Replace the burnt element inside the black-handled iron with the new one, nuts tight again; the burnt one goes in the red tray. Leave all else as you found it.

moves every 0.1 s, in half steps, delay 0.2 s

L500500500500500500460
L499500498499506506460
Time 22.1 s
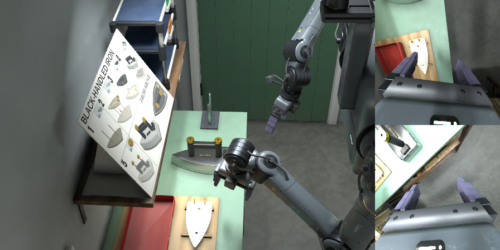C541 R559800593473596503556513582094e611685641 L516798517492596526588519456094e584777449

L498500497497514514460
L495500492494524525500
L493500488491536539500
L491500486489546547460
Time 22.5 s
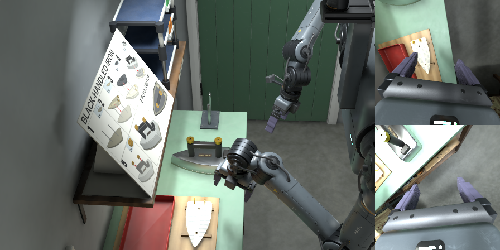C541 R559800593473596503556513582094e611685641 L515798517487596525583524449093e584778447

L493500485488552552471
L493498485485558555500
L492498484479564553500
L493498481472572549500
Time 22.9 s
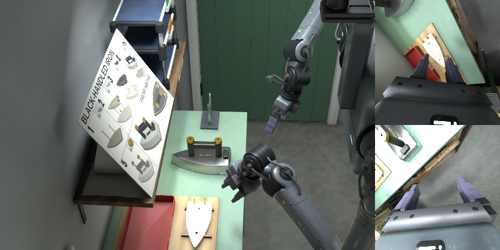C541 R559800593473596503556513582094e611685641 L514798514462589526546543422042e581778429

L497500481461580543500
L501502478453584537500
L499502477447584536500
L501504476444584535500
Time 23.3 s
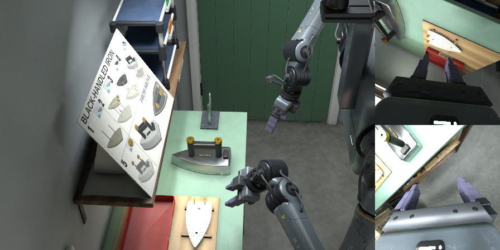C541 R559800593473596503556513582094e611685641 L513798509448579532481525405042e567770407

L496502474443584534500
L497504476442582532500e467476481
L499504477443582534500e448462478
L493504474441584535500e445454476
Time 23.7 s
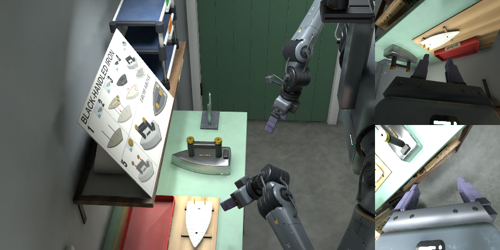C541 R559800593473596503556513582094e611685641 L512799504447579532426477436042e561765400

L496506474440584533500e445450480
L497504476442584532500e440442484
L494504475442584532500
L491504475442582532500
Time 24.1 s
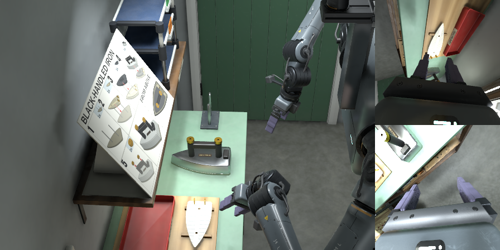C541 R559800593473596503556513582094e611685641 L512799498447579531419442509042e549754395

L492504477442582532500
L492504477442584532500
L491504475442584532500
L488504474442584532500e460428497
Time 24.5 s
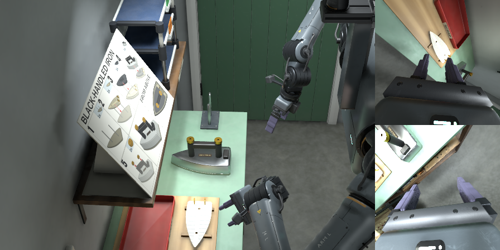C541 R559800593473596503556513582094e611685641 L510800493446579530462446575042e536740392

L488504477439584531500e460432504
L489504479442584527500e465436505
L491504478444586524500
L491506475444586516500
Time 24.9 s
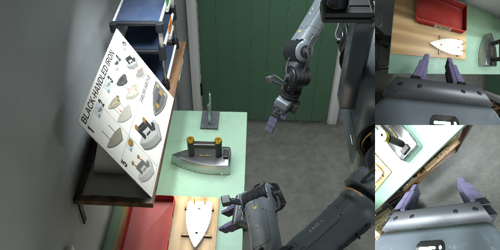C541 R559800593473596503556513582094e611685641 L507801488446579529529485595042e527725391

L493506478447582505500
L494506480448578497500
L495506477450574492500
L495506477455576488500e472446539
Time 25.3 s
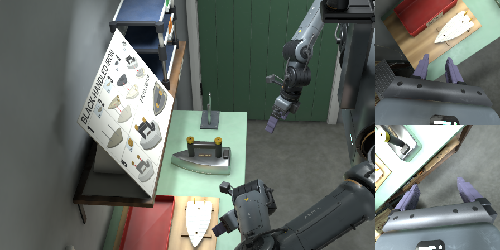C541 R559800593473596503556513582094e611685641 L506802483457586527580522556042e522712393

L496506479458578486500e475452535
L495504477463580483500e481460533
L496504479468580480500
L494504480474576481500
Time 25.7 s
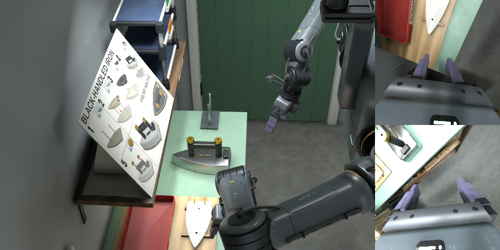C541 R559800593473596503556513582094e611685641 L505803478478596515597524494042e516701401

L497504483479566482500
L499502487484550486500
L498500489489532490500
L498500494494518494500
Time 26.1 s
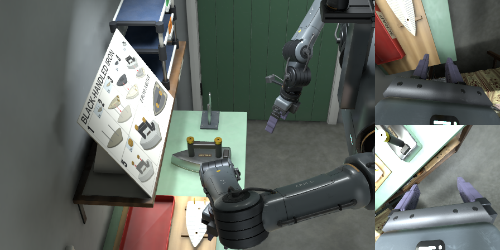C541 R559800593473596503556513582094e611685641 L504804473497600504581505442042e513696408

L499500498
hold
hold
hold
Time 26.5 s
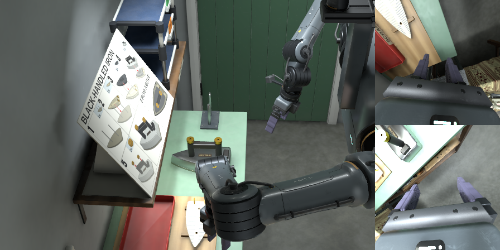C541 R559800593473596503556513582094e611685641 L503804472500600500574500433042e512694411

B500495500
B501487500
B502477501
B503468501
B503461501
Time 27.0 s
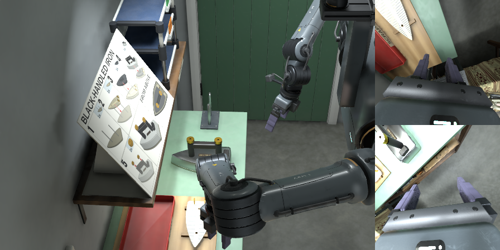C541 R559800597473596503556513582094e611685644 L504804476500600500574500433042e512694414

B503454501
B504448501
B504442501
B505438501
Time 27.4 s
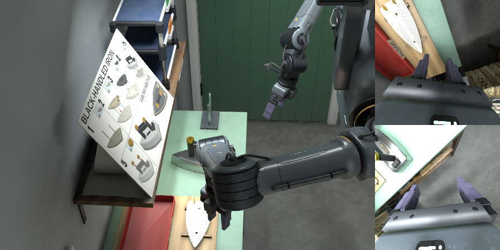C541 R559800615473596503556513582094e611685660 L504804494500600500574500433042e513694430

B505434502
B505432502
B505431502
B505432501
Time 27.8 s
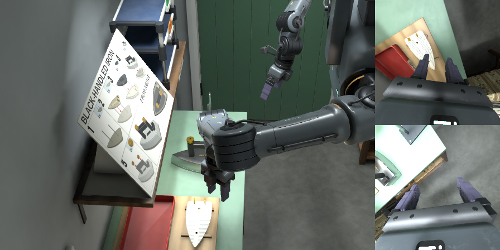C541 R560800643473596503556513582094e612685687 L505804521500600500575500433042e514694457

B505433501
B505436501
B505439502
B504444502
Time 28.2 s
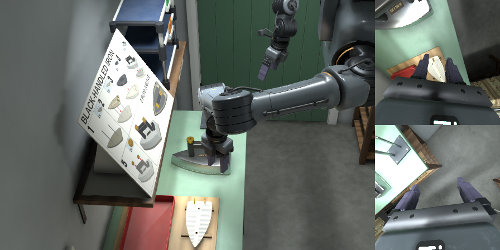C541 R560800673473596503555513582094e612685718 L506804551500600500575500434042e515694487

B504449501
B503456501
B503464501
B502472501
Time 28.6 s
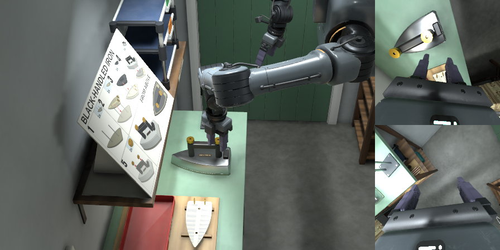C541 R560800697473596503555513583094e612685743 L507804575500600500575500434042e516694512

B501480500
B501488500
hold
hold
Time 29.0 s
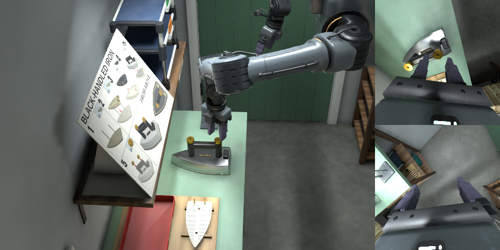C541 R560800708473596503555513583094e612685756 L507804586500600500575500434042e517694525

hold
hold
hold
hold
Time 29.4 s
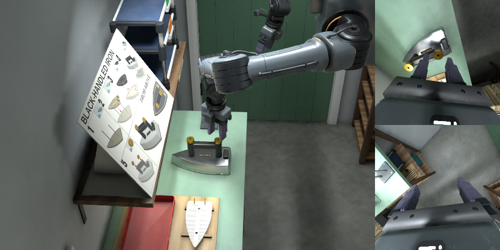C541 R560800708473596503555513583094e612685757 L507804586500600500575500434042e516694525

hold
R500496500 L500502500
R500488500e500488500 Le499496503
R500478500e500478500 Le499492506
R500470500e500472500 Le498488508
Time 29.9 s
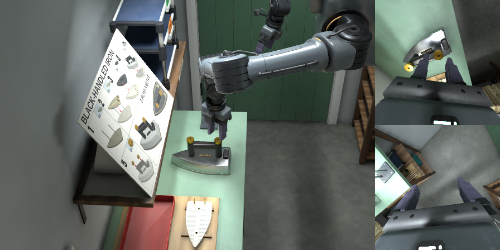C541 R560800708473596503555513583094e612684757 L507804586500600500575500434042e516694526

R500468500e500468500 Le498490508
R500468500e500468500 Le500488507
R500472500e500472500 L500500500e500490507
R500480500e500478500 Le500492504
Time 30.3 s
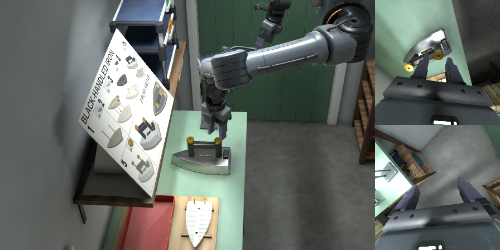C541 R560793708473596503555513583094e612678757 L507804586500600500575500434042e516692527

R500488500
hold
hold
hold
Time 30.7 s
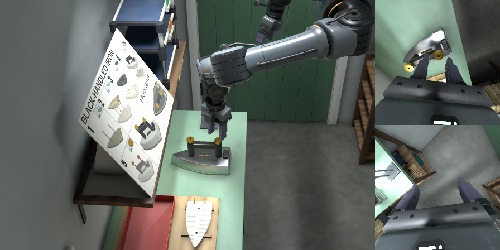C541 R560789708473596503555513583094e612673757 L507804586500600500575500434042e516690528

hold
hold
L503506501500510500500
L503514501500522500500
L504526502500524500500
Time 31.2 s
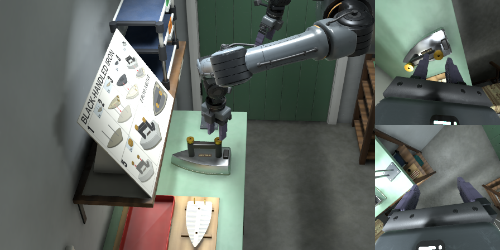C541 R560789708473596503555513583094e612673757 L507804586500600500575500433042e516690528

L504534502500520500500
L503530501500512500500
L503522501
hold
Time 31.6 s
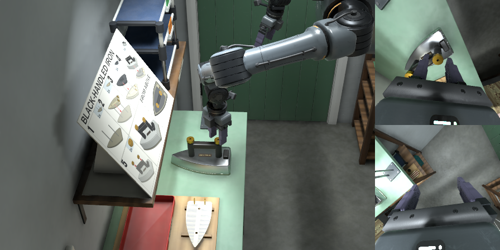C541 R560789708473596503555513583094e612673757 L508810587500600500563500422042e516693530

L499504498
L497500499500500500460
L500500500500500500460
L501500502500500500460
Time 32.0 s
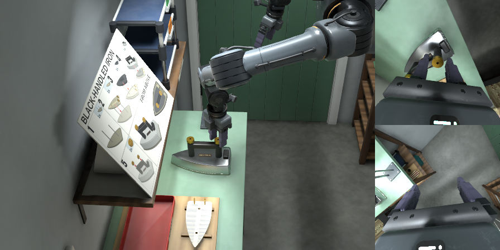C541 R560789708473596503555513583094e612673757 L508812587500600500563500422042e516694531

L500500500500500500463
hold
hold
R500500500
hold
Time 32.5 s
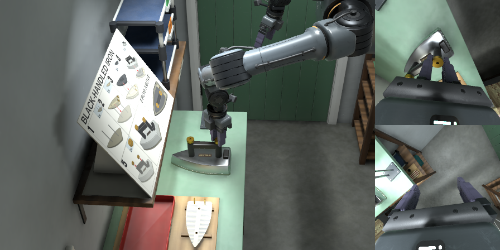C541 R560789708473596503555513583094e612673757 L508812587500600500562500422027e516694531

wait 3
L510500501
L522500501
L535500499
L538500497
L532500499
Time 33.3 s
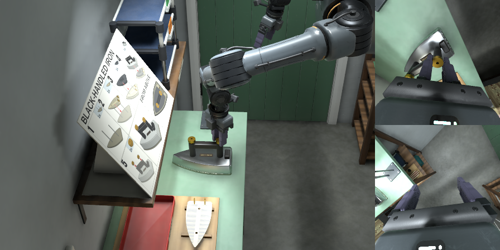C541 R560789708473596503555513583094e612673757 L510812587499600500563500422027e516695531

L523500499
hold
hold
L504500500
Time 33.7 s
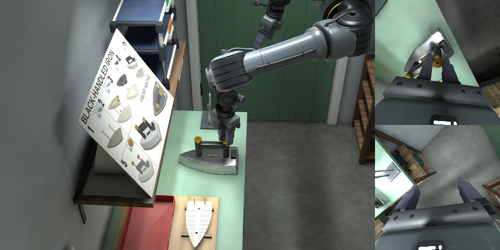C541 R560789708473596503555513583094e612673757 L515812586499600500563500422027e516695530

L503500501
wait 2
L502502499500450500500
L502502499500400500500
L502504499502382499500
L503504501502382499500e512526481
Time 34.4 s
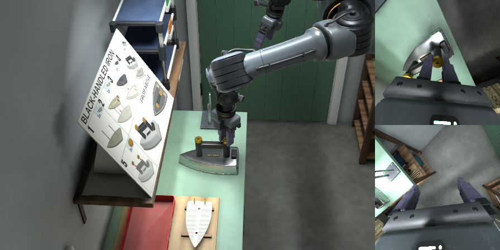C541 R560789708473596503555513583094e612673757 L515812586500600500573500432027e517696529

L502504499500380500500
L502504499500380500500
L502504499500380500500
L502502499500380500500
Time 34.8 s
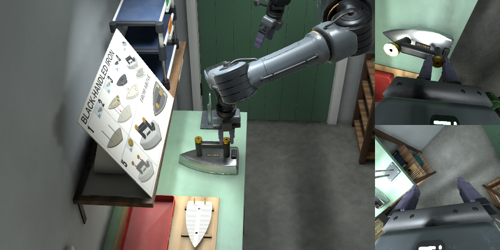C541 R560789708473596503555513583094e612673757 L515812586500600500599500514027e519702525

L502502499500380500500
L502502499502382499500
L502502499502382499500e512522490
L502502499500380500500
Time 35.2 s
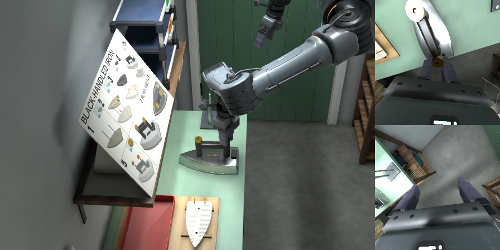C541 R560789708473596503555513583094e612673757 L515812586500600500550500586027e522709522

L502502499500380500500
L502502499500382500500
L502502499500382500500
L502502499500382500500e503504498
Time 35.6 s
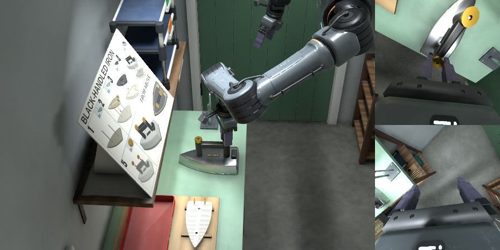C541 R560789708473596503555513583094e612673757 L515812586500600500464500593027e525715520

L502500499500382500500
L502500499500380500500e497496499
L502500499500380500500e497496499
L502500499500382500500e499496498
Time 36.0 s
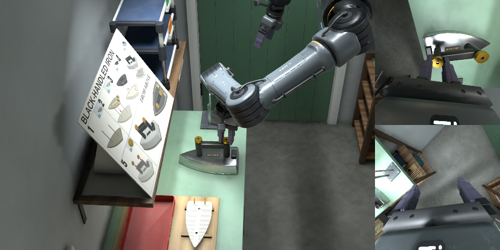C541 R560789708473596503555513583094e612673757 L515812586500600500405500530027e527718519

L502500499500382500500e501500497
L502500499500382500500e499496498
L502500499500382500500e499496498
L502500499500390500510
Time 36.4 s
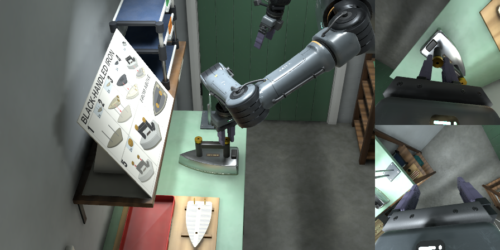C541 R560789708473596503555513583094e612673757 L515812586500600500417500444027e526717519

L502500499500430500509
hold
hold
hold
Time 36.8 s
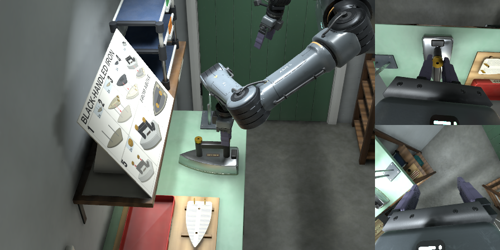C541 R560789708473596503555513583094e612673757 L515812586500600500477500403032e527718519

hold
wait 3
L500500500500550500500
L500500500500600500500e487478506
L500498500500616500500
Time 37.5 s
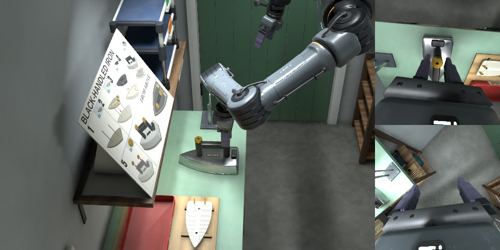C541 R560789708473596503555513583094e612673757 L515812586500600500478500402036e527718519

L498498501500616500500
L501500502500618500500e486476509
L501500502500618500500
L500500500500618500500e486472509
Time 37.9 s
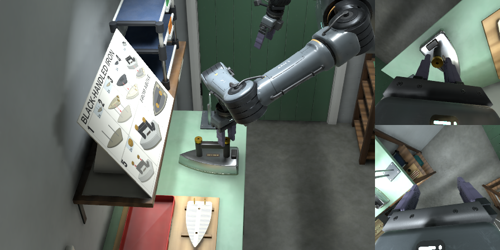C541 R560789708473596503555513583094e612673757 L515812586500600500414500449036e524713520

L500500500500618500500
L500500500500620500500
L500500500500620500500e486468511
L500500500500618500500
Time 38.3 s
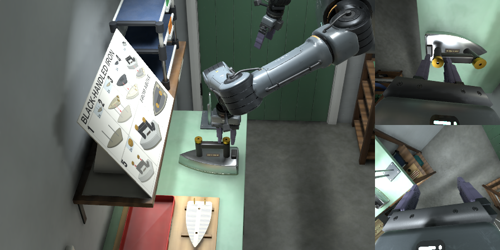C541 R560789708473596503555513583094e612673757 L515812586500600500406500535036e522708522

L499498498500618500500
L500500500500618500500e487468517
L500500500500618500500
L500500500500618500500
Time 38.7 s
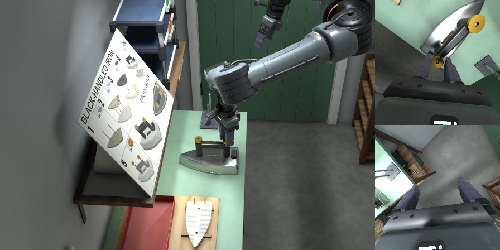C541 R560789708473596503555513583094e612673757 L515812586500600500469500595036e519702525

L500500500500618500500
L500500500500618500500e493478511
L500498500500618500500e495484508
L500500500500618500500e499498503
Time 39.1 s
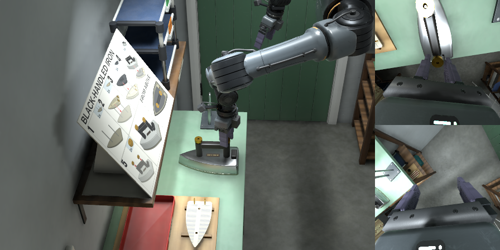C541 R560789708473596503555513583094e612673757 L515812586500600500555500583036e516695530

L500500500500618500500e500498500
L500500500500618500500e500500500
L500500500500618500500e501502497
L500500500500618500500e499498503
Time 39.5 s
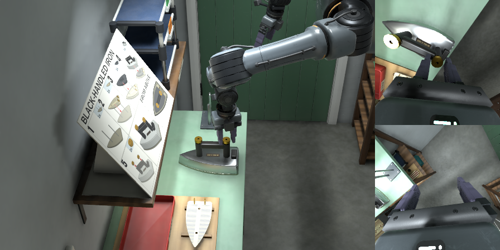C541 R560789708473596503555513583094e612673757 L515812586500600500600500509036e516693531

L500500500500610500464
L498500501500570500500
L500500500
hold
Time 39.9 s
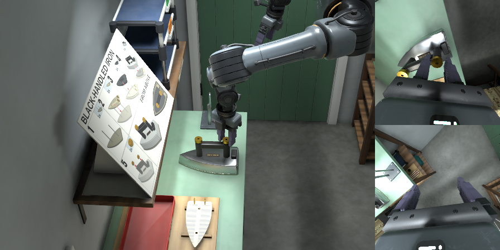C541 R560789708473596503555513583094e612673757 L515812586500600500571500429036e515692532

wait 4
L501500497
hold
hold
L501500497500450500500e510532475
L501500497500400500500
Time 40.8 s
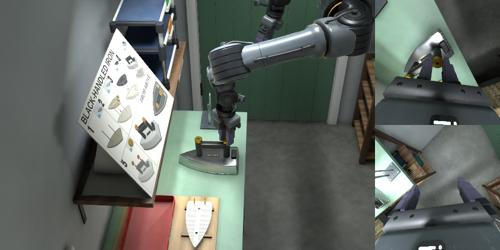C541 R560789708473596503555513583094e612673757 L515812587500600500563500422026e515691533

L501500497500384500500
L501500497500382500500
L501498497500380500500
L501498497500380500500
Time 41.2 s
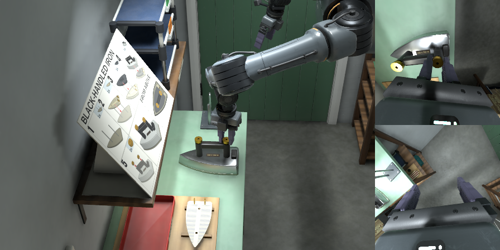C541 R560789708473596503555513583094e612673757 L515812586500600500595500470026e517698527

L502498499500380500500
L502498499500382500500
L502498499502382499500
L502498499502382499500e507512493
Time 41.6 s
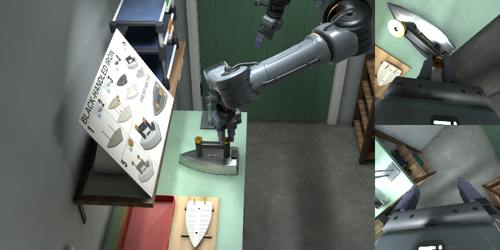C541 R560789708473596503555513583094e612673757 L515812586500600500583500556026e520705523

L502498499499380498500
L502498499499380498500
L503498501500382500500
L503498501500382500500e511520491
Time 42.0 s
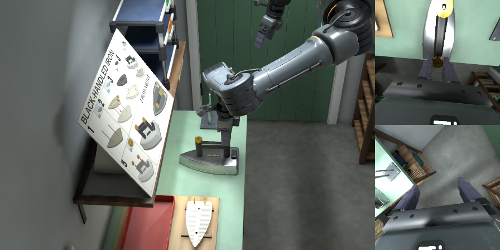C541 R560789708473596503555513583094e612673757 L515812586500600500508500600026e522709521

L503498501502382499500
L503498501502382499500
L503498501500382500500e510516496
L501498502500382500500e502502499
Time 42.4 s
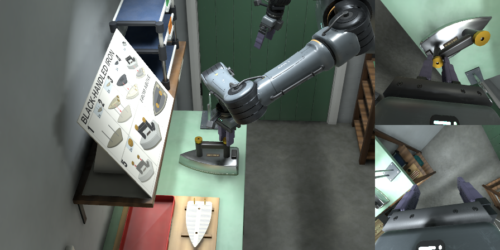C541 R560789708473596503555513583094e612673757 L515812586500600500427500568026e525715519

L501498502500382500500e496492500
L501498502500382500500
L501498502500382500500e500500500
L500498500500380500500e499496498
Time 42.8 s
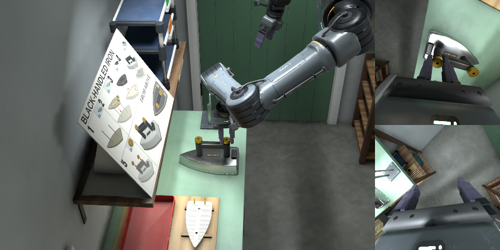C541 R560789708473596503555513583094e612673757 L515812586500600500401500485026e526716519

L500498500500382500500e497494499
L500498500500390500510e499498498
L500498500500430500500
hold
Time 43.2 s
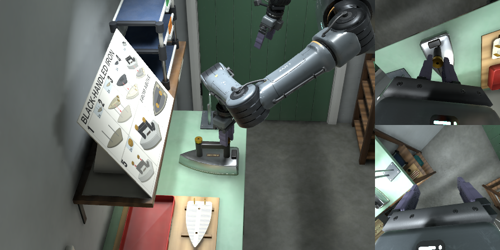C541 R560789708473596503555513583094e612673757 L515812586500600500450500413026e526716519

hold
hold
L500500500500500500500
hold
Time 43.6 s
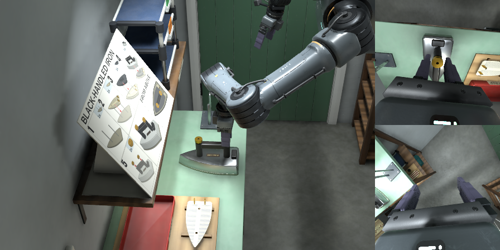C541 R560789708473596503555513583094e612673757 L515812586500600500479500402036e526717519

hold
L500500500500550500500
L500500500500600500500
L500500500500618500500e485472507
L500500500500618500500
